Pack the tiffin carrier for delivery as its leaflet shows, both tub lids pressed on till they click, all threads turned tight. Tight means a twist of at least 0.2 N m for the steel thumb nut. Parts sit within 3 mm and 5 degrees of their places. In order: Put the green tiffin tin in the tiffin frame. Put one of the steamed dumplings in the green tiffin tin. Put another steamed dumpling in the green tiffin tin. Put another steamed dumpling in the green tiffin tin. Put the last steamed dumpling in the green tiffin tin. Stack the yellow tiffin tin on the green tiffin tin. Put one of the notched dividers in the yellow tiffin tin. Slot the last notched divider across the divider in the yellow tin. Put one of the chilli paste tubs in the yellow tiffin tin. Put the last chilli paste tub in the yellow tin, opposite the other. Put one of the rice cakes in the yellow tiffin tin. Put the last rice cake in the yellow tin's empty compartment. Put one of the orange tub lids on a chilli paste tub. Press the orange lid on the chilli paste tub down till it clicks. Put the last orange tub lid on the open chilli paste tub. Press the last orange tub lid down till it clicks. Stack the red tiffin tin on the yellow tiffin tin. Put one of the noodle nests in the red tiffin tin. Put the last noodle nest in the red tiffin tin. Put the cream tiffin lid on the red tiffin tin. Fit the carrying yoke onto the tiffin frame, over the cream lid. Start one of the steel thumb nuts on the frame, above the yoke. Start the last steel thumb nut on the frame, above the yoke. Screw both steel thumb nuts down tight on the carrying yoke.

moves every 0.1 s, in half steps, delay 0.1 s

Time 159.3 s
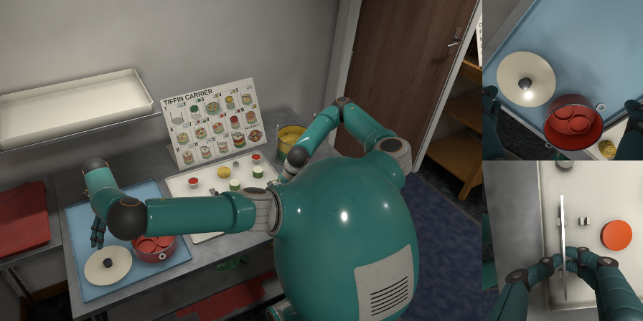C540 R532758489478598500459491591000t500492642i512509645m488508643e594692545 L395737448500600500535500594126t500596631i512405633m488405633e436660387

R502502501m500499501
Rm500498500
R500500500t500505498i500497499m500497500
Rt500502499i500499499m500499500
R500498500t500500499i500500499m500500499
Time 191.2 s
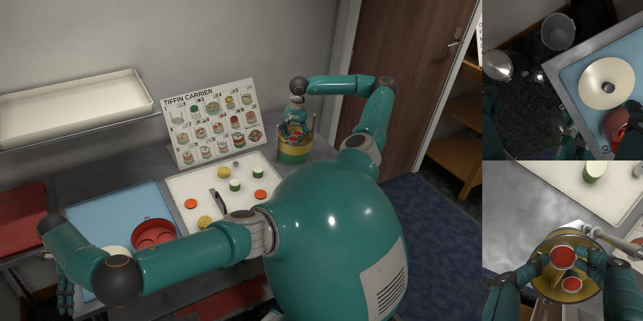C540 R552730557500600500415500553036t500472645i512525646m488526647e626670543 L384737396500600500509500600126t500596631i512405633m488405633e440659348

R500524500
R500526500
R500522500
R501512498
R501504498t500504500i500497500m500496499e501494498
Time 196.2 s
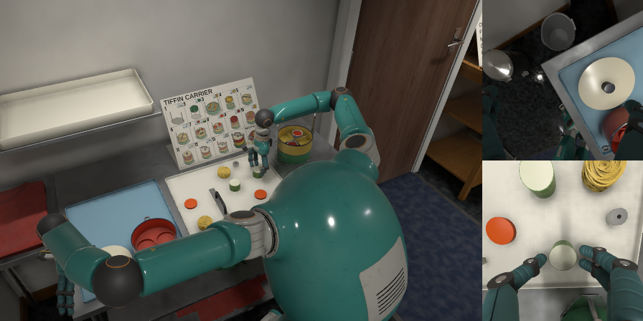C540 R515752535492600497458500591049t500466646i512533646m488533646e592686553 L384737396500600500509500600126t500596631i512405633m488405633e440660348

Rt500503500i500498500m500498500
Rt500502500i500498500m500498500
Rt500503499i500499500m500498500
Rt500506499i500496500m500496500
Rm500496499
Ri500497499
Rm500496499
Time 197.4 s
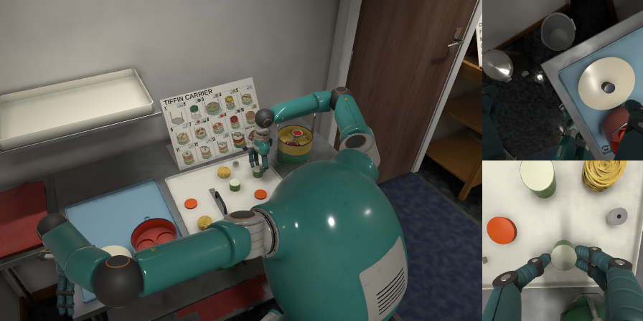C540 R516750535492600496458500591036t500474646i512527646m488527646e592685553 L384737396500600500509500600126t500596631i512405633m488405633e440660348

R514452539500526500500
R517442561501534498500
R518432576501540498500
R520430583503542499500
R519432587503538499500
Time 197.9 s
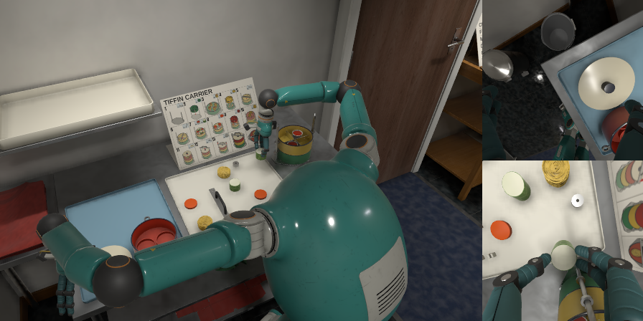C540 R520735547492600499483500599035t500474646i512526646m488527646e599678552 L384737396500600500509500600126t500596631i512405633m488405633e440660348

R525434587500538500500e517468493
R535436584500542500500
R554444565500544500500
R571458546500544500500
R574482519502540501500
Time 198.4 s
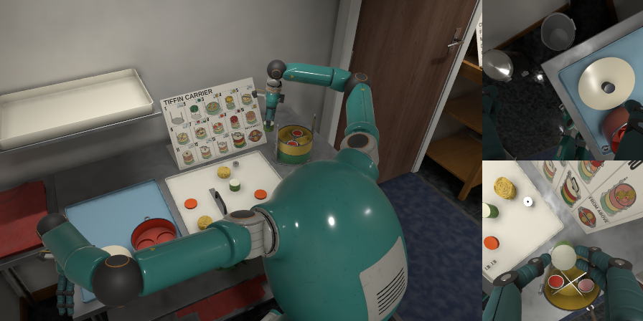C540 R530717569492600502523500597035t500474646i512526646m488527646e606670550 L384737396500600500509500600126t500596631i512405633m488405633e440659348

R567514502502532501500
R552548497500522500500
R534570495500514500500
R514566496
R503548497
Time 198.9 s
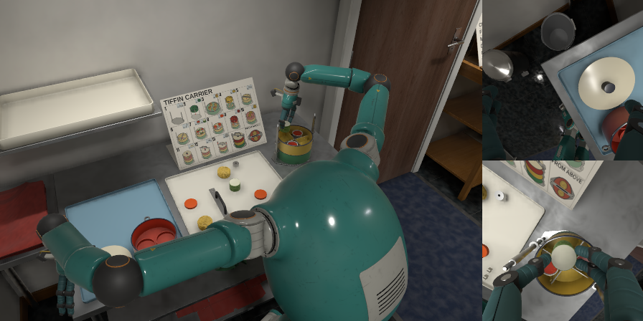C540 R546724571492600505548500588035t500474646i512526646m488527646e621669545 L384737396500600500509500600126t500596631i512405633m488405633e440659348

R501524498498500499500
R500508500
R500500500500500500500
hold
hold
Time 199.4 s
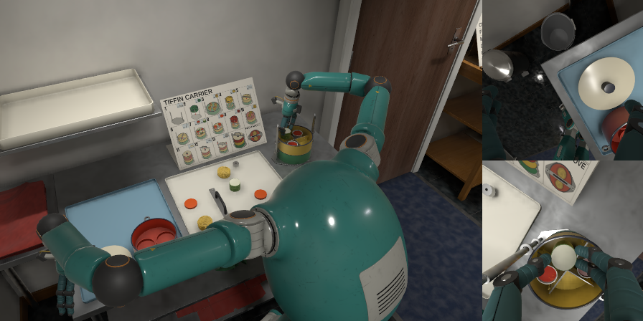C540 R546730571492600504549500587035t500474646i512526646m488527646e622671545 L384737396500600500509500600126t500596631i512405633m488405633e440659348

hold
hold
R497512501
R497524501
R498526499
R500522500
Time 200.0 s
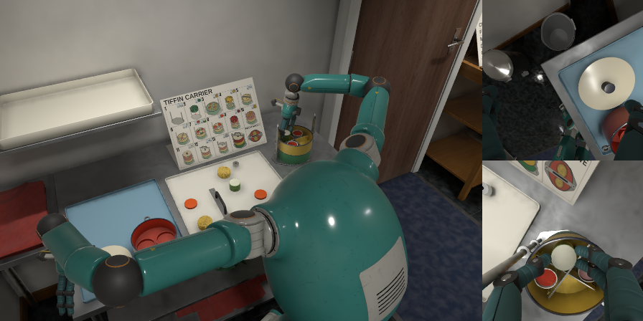C540 R546734571492600504549500587035t500474646i512526646m488527646e621672546 L384737396500600500509500600126t500596631i512405633m488405633e440659348

hold
R500504500i500498500
Rt500501500i500499500m500499500
Rt500499500i500501500m500501500
Rt500498500i500503500m500502500
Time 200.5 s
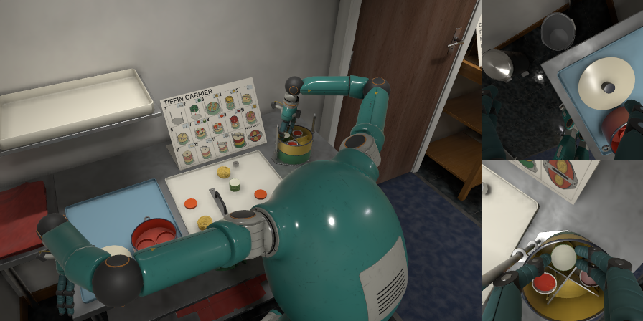C540 R546736571492600505549500587035t500474646i512526646m488527647e621673546 L384737396500600500509500600126t500596631i512405633m488405633e440659348

Rt500497500i500503500m500503500
Ri500501500
hold
Rt500498500m500499500
Rm500499500
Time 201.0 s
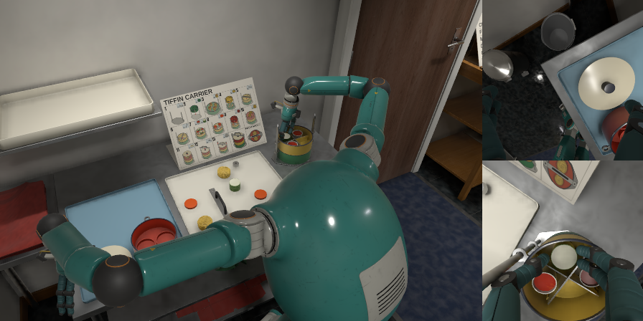C540 R546736571492600505549500587041t500471646i512528646m488529647e621673546 L384737396500600500509500600126t500596631i512405633m488405633e440659348

Ri500501500
Rm500501500
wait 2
R500478500e501486498 Le500500500
R501458498
R500462481500502500500
R498480457t500498500i500502500m500501500
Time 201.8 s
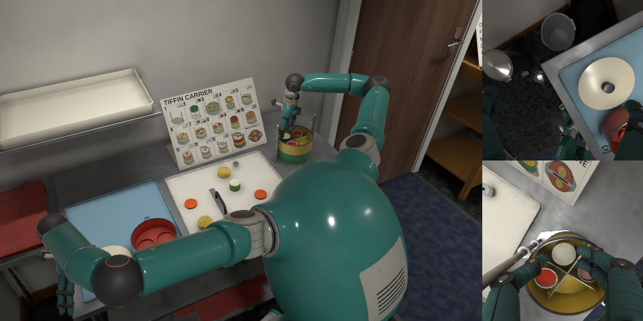C540 R546731571492600505549500587043t500470646i512529646m488530647e621670545 L384736396500600500509500600126t500596631i512405633m488405633e440659348

R492488430500504500500
R486490406500508500500t500497500i500503500m500503500
R471494393498510499500
R455500396498512499500t500497500i500503500m500503500
R436510410498514499500e421512528
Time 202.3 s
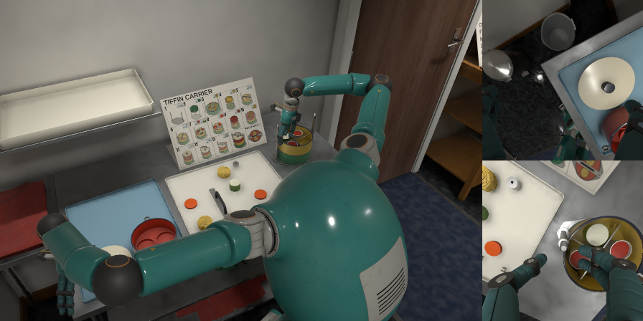C540 R542727550492600505554500584047t500467646i512532646m488532647e621669545 L384736396500600500509500600126t500596631i512405633m488405633e440659348

R418520423498514499500t500497500i500503500m500503500e395516529
R406528436498516499500t500498500
R401532445500516500500t500497500i500503500m500503500
R401532451500516500500
R402534454500518500500t500497500i500503500m500503500
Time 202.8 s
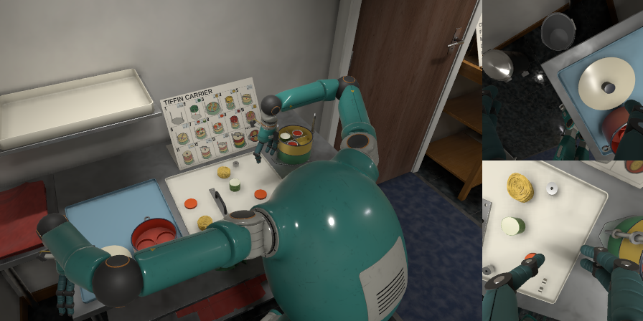C540 R518733530494600506565499576054t500464646i512535646m488535646e592675552 L384737396500600500509500600126t500596631i512405633m488405633e440659348

R405534450500518500500
R416530448499516502500t500498500i500502500m500502500e402518477
R439524456499512502500
R460516467499508502500m500501500
R481508483
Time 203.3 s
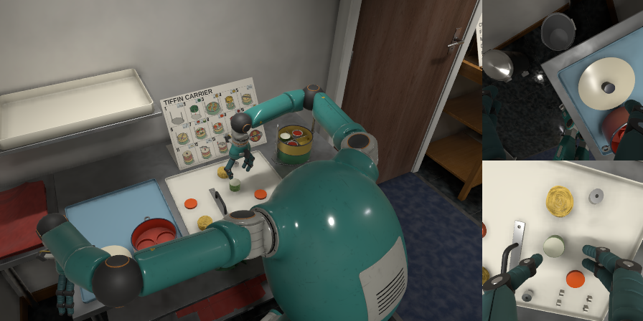C540 R494742517495600507576499565060t500461646i512538646m488538646e563681548 L384737396500600500509500600126t500596631i512405633m488405633e440659348

hold
R500500500
hold
hold
R499512502
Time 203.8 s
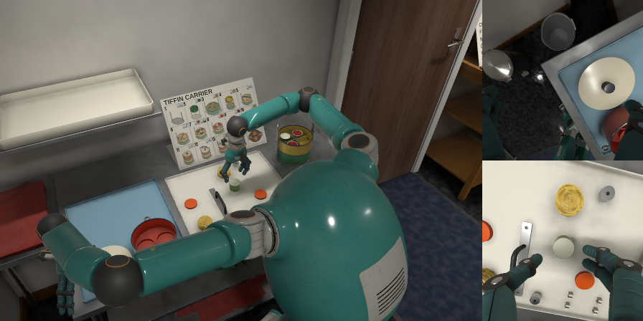C540 R492743515495600507577500564060t500460646i512538646m488538646e560682547 L384737396500600500509500600126t500596631i512405633m488405633e440659348

R499524504t500504499i500497500m500497500
R499530504t500503500
R497528503i500498500m500498500
R497528501t500504500i500497500m500497500
R500526500t500501500i500499500m500499500
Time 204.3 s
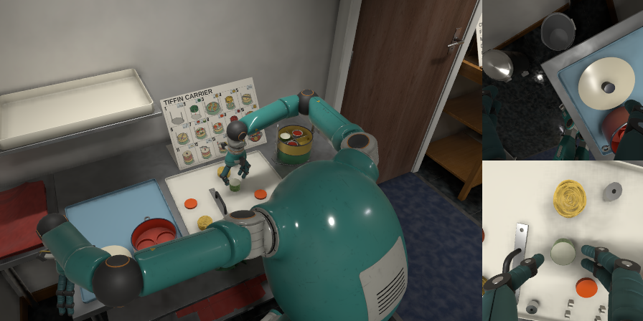C540 R491749516495600507577500564055t500463645i512536646m488536646e560685547 L384737396500600500509500600126t500596631i512405633m488405633e440659348

R502514501t500504500i500497500m500497500
Rt500501500
R500500500t500503500
Rt500503500i500497500m500497500
Rt500511500i500489500m500489500
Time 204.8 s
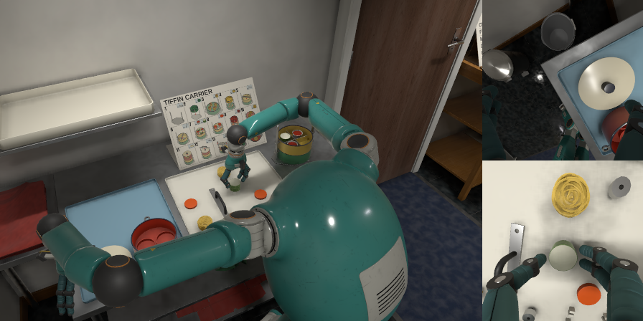C540 R491752516495600507577500564049t500467645i512533646m488533647e560687547 L384737396500600500509500600126t500596631i512405633m488405633e440659348

Rt500502500i500498500m500498500
Rt500503499i500498500m500497499
Rt500505499i500497500m500496499
Rt500505499
hold
hold
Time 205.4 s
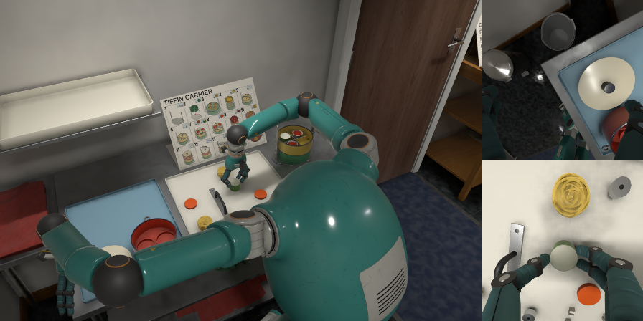C540 R491752516495600507577500564037t500473645i512527647m488528646e560687547 L384737396500600500509500600126t500596631i512405633m488405633e440659348

R502482501500502500500
R507468504500508500500
R523466514497526501500
R541470523496544501500
R555468530496556499500
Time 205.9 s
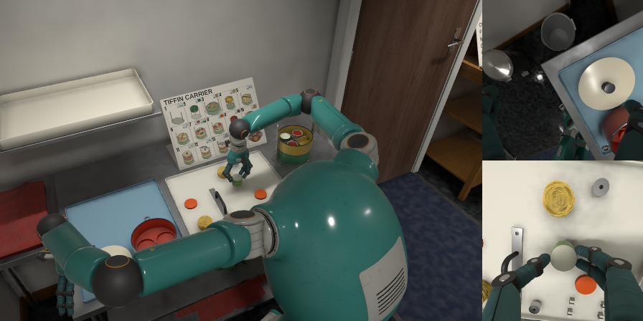C540 R495746518495600506585501552037t500473645i512527647m488527646e563685548 L384737396500600500509500600126t500596631i512405633m488405633e440659348

R563464532496564499500
R565462533494568500500e571470514
R565460533494568498500
R565456533497568497500
R565454533497568497500
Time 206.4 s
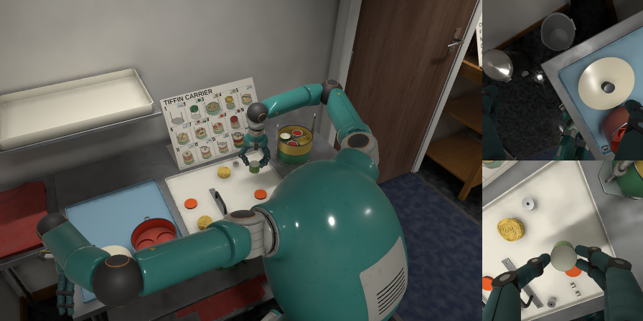C540 R513736526498600504600503492036t500473645i512526647m488527646e581678552 L384736396500600500509500600126t500596631i512405633m488405633e440659348

R565454533497568497500
R565454533497568497500
R564456535497568497500
R564460537497566497500
R563470539498568495500
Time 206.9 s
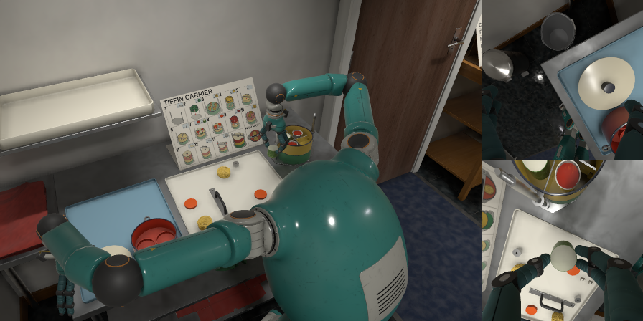C540 R531723535501600502574500433036t500473645i512526647m488527646e601670551 L384737396500600500509500600126t500596631i512405633m488405633e440659348

R560478542499568496500
R560488546500568494500e560480478
R560498548500566494500
R558506552499566496500i500498499m500497500
R557516556502568494500
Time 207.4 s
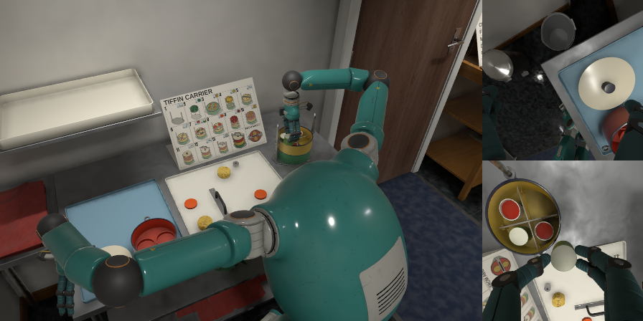C540 R549719547504600499519498402036t500474645i512526647m488527646e619665545 L384737396500600500509500600126t500596631i512405633m488405633e440659348

R554522557502566494500
R553526556502564494500t500504500
R548528552502560494500
R540528543502548494500m500497499
R523526525503528497500
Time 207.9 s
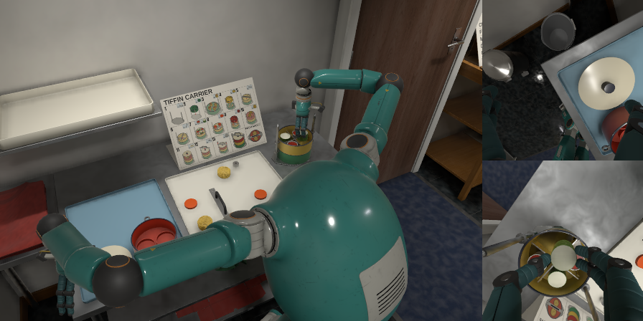C540 R563726562508600496459499409035t500474646i512526646m488527647e629665540 L384737396500600500509500600126t500596631i512405633m488405633e440659348

R509526510503512499500
R501516503
R500506500
hold
Rt500504499i500497500m500496500
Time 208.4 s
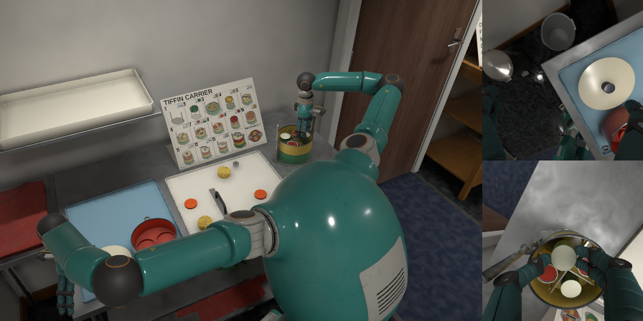C540 R566731564508600496451501413035t500474646i512526646m488526646e630666540 L384737396500600500509500600126t500596631i512405633m488405633e440659348

hold
hold
hold
R502510501
R504522501
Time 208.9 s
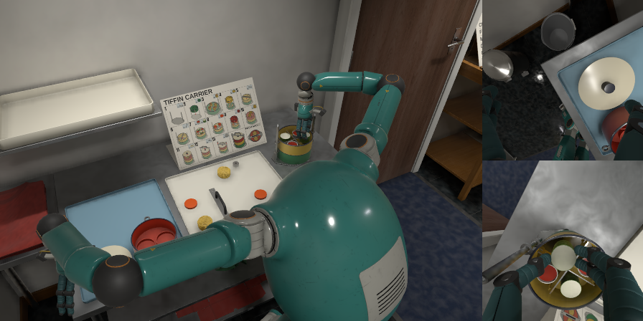C540 R566731564508600496451501413034t500474646i512525647m488526647e630666540 L384737396500600500509500600126t500596631i512405633m488405633e440659348

R504526499
R501522498
hold
R500504500t500503499m500497499
Rt500501500i500499500m500499500
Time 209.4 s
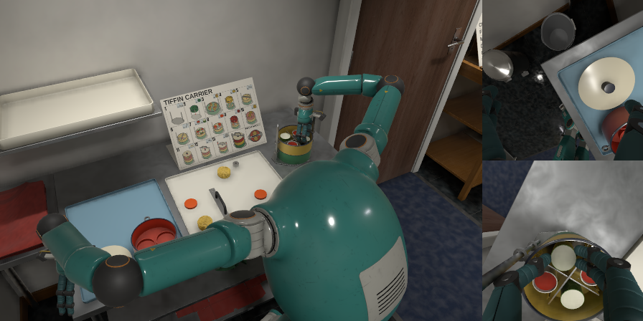C540 R566736564508600496451501413034t500474646i512525647m488526647e630667540 L384737396500600500509500600126t500596631i512405633m488405633e440659348

Rt500499500i500501500m500501500
Rt500498500i500502500m500502500
Rt500497500i500504500m500504500
Rt500497500
Ri500502500m500503500
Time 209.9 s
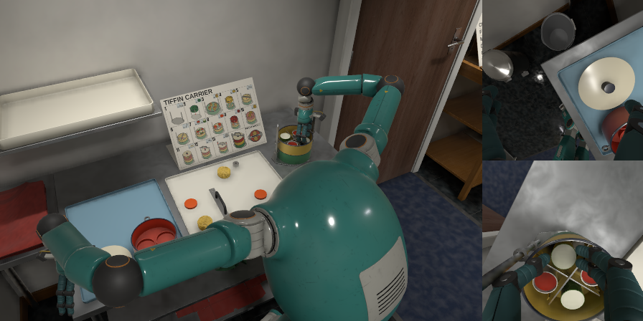C540 R566736564508600496451501413039t500472646i512528647m488528647e630667540 L384737396500600500509500600126t500596631i512405633m488405633e440659348

Rm500503500
hold
Rm500503500
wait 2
R500476500m500503501
R497456497t500499500m500504501
R486462485499494502500m500499500
R472478469497488501500t500498500i500502500m500499500
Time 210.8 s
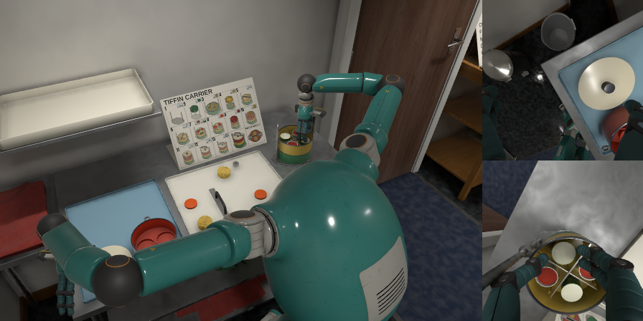C540 R566731564508600496451501413043t500470646i512529647m488532647e631666540 L384737396500600500509500600126t500596631i512405633m488405633e440659348

R450484449497480501500m500499499e471498516
R431484430499472504500t500497500i500503500m500501500e454498522
R419486421499466504500t500498500e442504529
R415490422499464504500t500498500i500502500m500502500e426508532
R412494425499462504500i500502500e411510531
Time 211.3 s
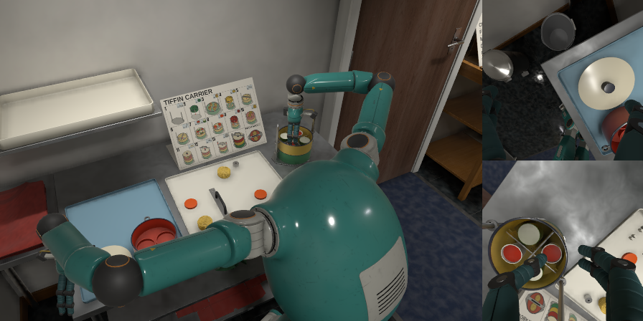C540 R550726549506600497472499404047t500467646i512532647m488532647e621666545 L384736396500600500509500600126t500596631i512405633m488405633e440659348

R407496426497460503500t500498500i500503500m500502500e402508528
R405502431497460503500i500502500
R401510436499460504500t500497500i500502500m500502500
R400514440499458504500
R399516444499456504500t500497500i500503500m500503500
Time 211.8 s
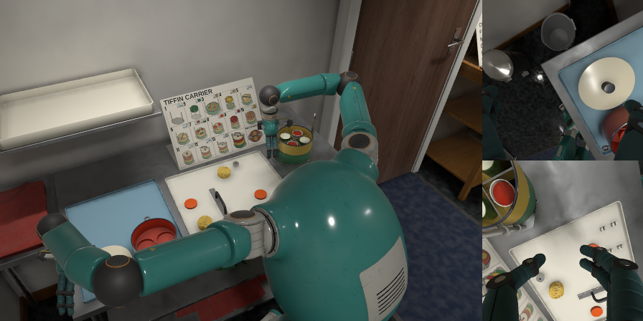C540 R524726529505600498509497400052t500465646i512534647m488534647e592670552 L384737396500600500509500600126t500596631i512405633m488405633e440659348

R397520448499456504500i500502500
R395524449499456504500t500498500i500503500m500503500
R394526451498456506500t500498500
R394526451498456506500t500497500i500503500m500503500e400516459
R395526453501454504500
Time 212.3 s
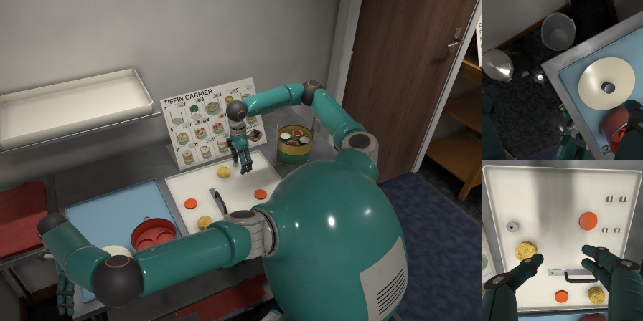C540 R494732515504600498550496413058t500462646i512537647m488537647e560676547 L384737396500600500509500600126t500596631i512405633m488405633e440659348

R395524455501454504500t500497500i500503500m500503500
R394528453501452504500
R395530453501454504500t500498500i500502500m500502500
R404536454501456504500
R415538458501460504500i500501500
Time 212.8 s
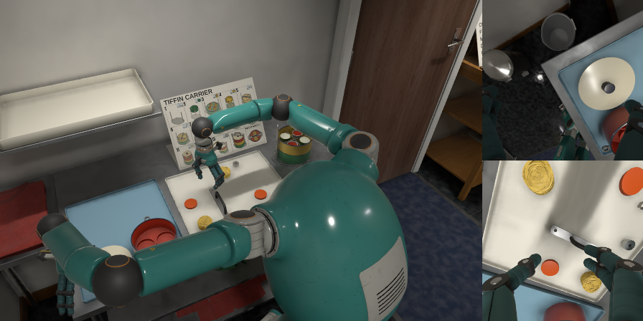C540 R465739502503600499583497444065t500458646i512540647m488541647e533681530 L384737396500600500509500600126t500596631i512405633m488405633e440659348

R436534470501472504500
R458526481501482504500
R479514493
R494506500501498503500
hold
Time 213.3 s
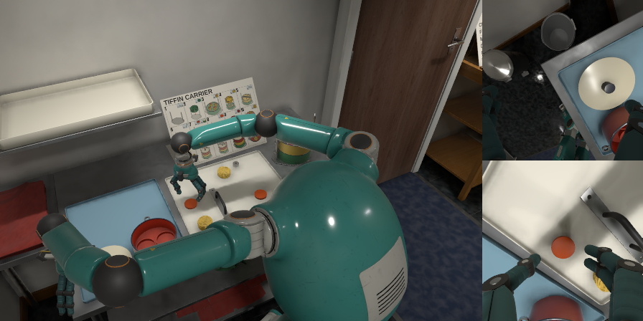C540 R449747495501600499594499465066t500458646i512541647m488541647e521686514 L384737396500600500509500600126t500596631i512405633m488405633e440659348

hold
hold
R500512500t500502500i500498500m500498500
R501526498t500504500i500497500m500497500
R501534498t500501500i500499500m500499500
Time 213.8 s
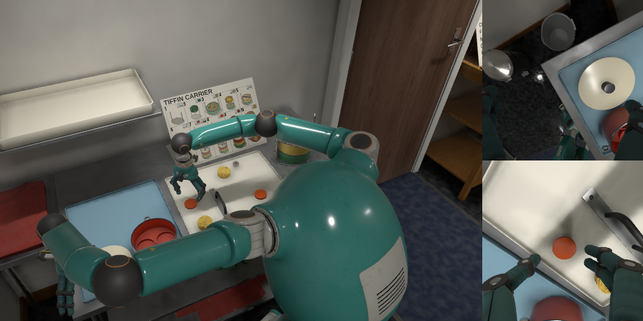C540 R449748495500600500594500465066t500458646i512541647m488541647e521686515 L384737396500600500509500600126t500596631i512405633m488405633e440659348

R501532498499500502500t500504500i500497500m500497500
R501530498i500497500m500497500
R500526500
R500514500i500498500
hold
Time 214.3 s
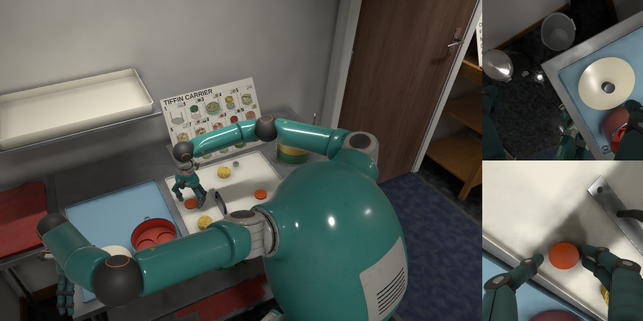C540 R449757495500600500594500465057t500462646i512537647m488537647e521691514 L384737396500600500509500600126t500596631i512405633m488405633e440659348

R499502502t500504500i500496500m500496500
Rt500511500i500488500m500488500
Rt500503500i500497500m500497500
Rt500504499i500497499m500496499
Rt500504499i500497499m500496499
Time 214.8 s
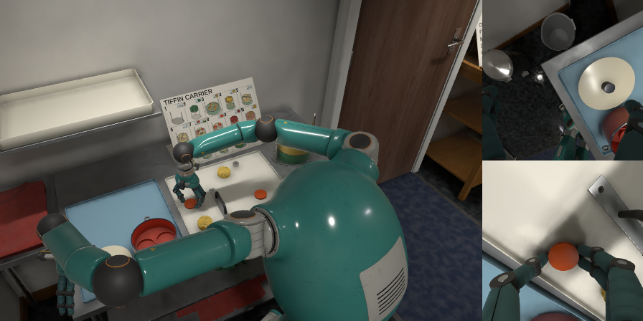C540 R449757495500600500594500465045t500469646i512531646m488531647e521691514 L384737396500600500509500600126t500596631i512405633m488405633e440659348

hold
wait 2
R501482503
R506466506
R519464524
R538470545
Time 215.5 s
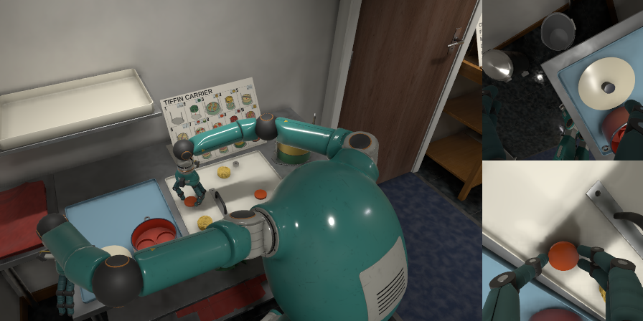C540 R450754496499600500594500465042t500470645i512530646m488530646e522689516 L384737396500600500509500600126t500596631i512405633m488405633e440659348

R555468568499502497500
R568464580499504497500
R572460586
R569462587500502500500
R569464589
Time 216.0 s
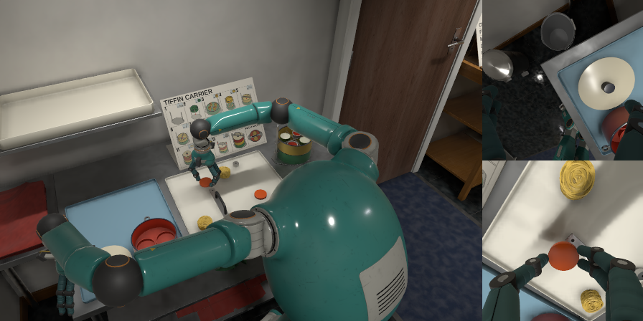C540 R466744514500600500593500463042t500470645i512530646m488530646e538683534 L384737396500600500509500600126t500596631i512405633m488405633e440659348

R571464590501504498500
R569466589
R566470590500504500500
R568472591501506498500
R569472594501506498500
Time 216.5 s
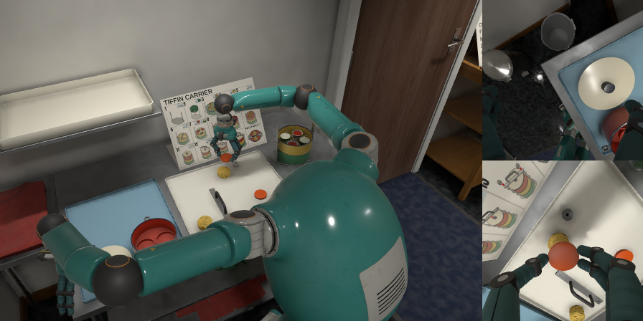C540 R483735536499600500592501461042t500470645i512530646m488530646e560678547 L384737396500600500509500600126t500596631i512405633m488405633e440659348

R570476592500504500500
R575480589500506500500
R581484583501508498500
R585484578501508498500
R595488569500506500500e583482503
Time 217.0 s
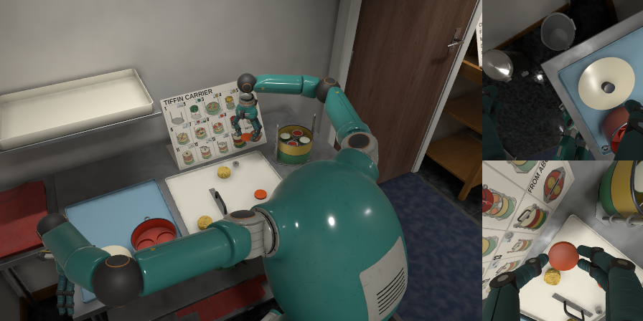C540 R507728562500600500589500455042t500470645i512530646m488530646e580675552 L384737396500600500509500600126t500596631i512405633m488405633e440659348

R602492554500506500500
R608492541501506498500
R612494530501506498500
R616494521500506500500
R612496513500506500500
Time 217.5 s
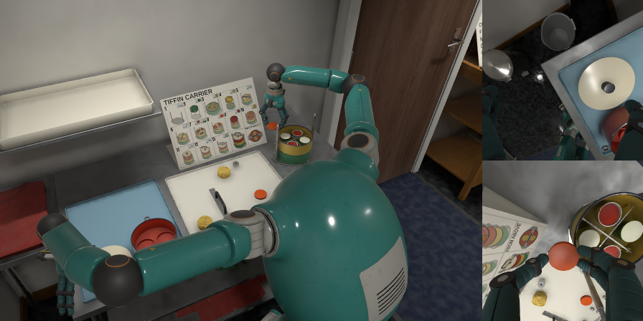C540 R536725576500600500586500450042t500470645i512530646m488530646e606671550 L384737396500600500509500600126t500596631i512405633m488405633e440659348

R599498507
R575500503498504499500
R542512500
R517520500
R504516501
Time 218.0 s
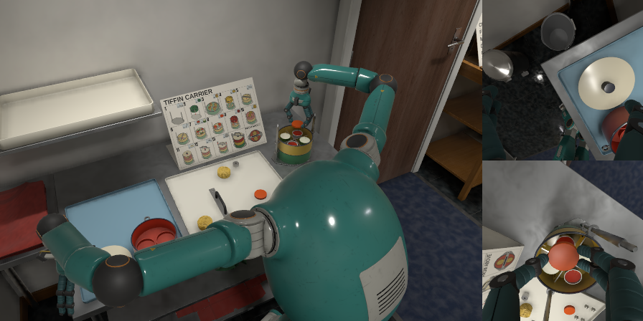C540 R559726577500600500584500446042t500470645i512530646m488530646e626668543 L384736396500600500509500600126t500596631i512405633m488405633e440659348

R500506500
hold
hold
hold
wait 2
R500512500
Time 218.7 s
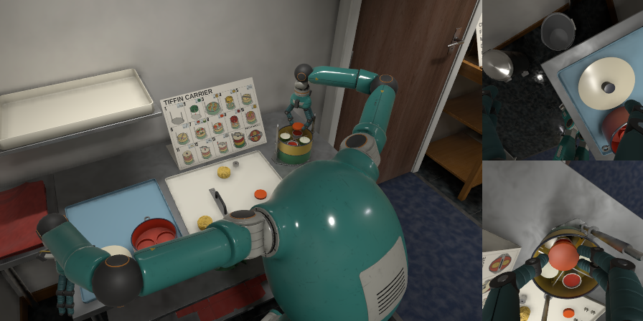C540 R560728577500600500584500446042t500470645i512530646m488530646e626668543 L384737396500600500509500600126t500596631i512405633m488405633e440659348

R500526500
R500530500
R500526500
R500522500
R500518500
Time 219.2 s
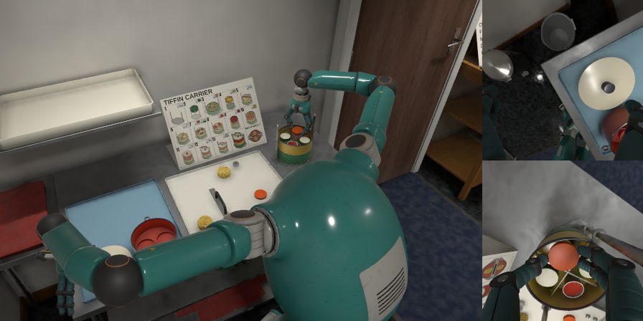C540 R560734577500600500584500446042t500470645i512530646m488530646e626670543 L384737396500600500509500600126t500596631i512405633m488405633e440659348

R500512500
hold
R497500501
R497500503
R497500503
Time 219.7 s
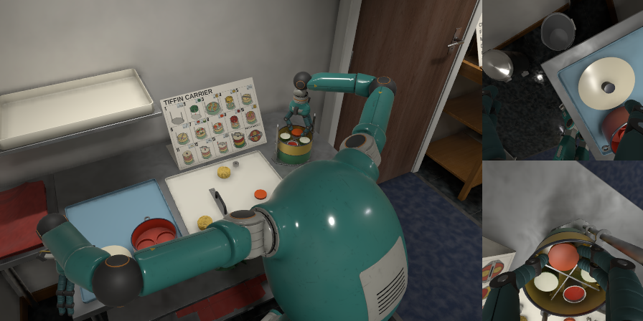C540 R560736577500600500584500446042t500470645i512530646m488530646e625671543 L384737396500600500509500600126t500596631i512405633m488405633e440659348

Rm500498499
Rt500501500i500499500m500499500
Rt500499500i500501500m500501500
Rt500497500i500502500m500502500
Ri500502500
